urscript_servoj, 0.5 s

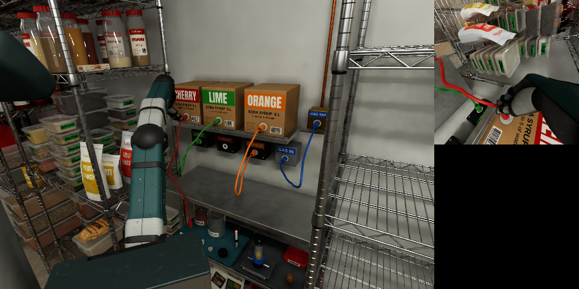R joints 14 31 46 57 -65, 724 -186 1217, 26 -63 -74, 83 54 -17, 0, tips 18 38 126, 27 52 126, 5 46 121. Torso joints 526. Base. Camera -401 -65 1513, 90 -24 -37, -28 -96 -4
servoj([0.2419, 0.5399, 0.8033, 0.9886, -1.1259])
rq_move(255)
set_thumb([0.018, 0.038, 0.126])
set_index([0.027, 0.052, 0.126])
set_middle([0.005, 0.046, 0.121])
set_torso([0.526])
set_base([0.000, 0.000, 0.0000])

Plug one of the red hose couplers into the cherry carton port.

servoj([0.2501, 0.5526, 0.7803, 1.0008, -1.1306])
set_thumb([0.017, 0.064, 0.116])
set_index([0.021, 0.039, 0.121])
set_middle([0.005, 0.046, 0.122])
set_base([0.000, 0.000, 0.0003])
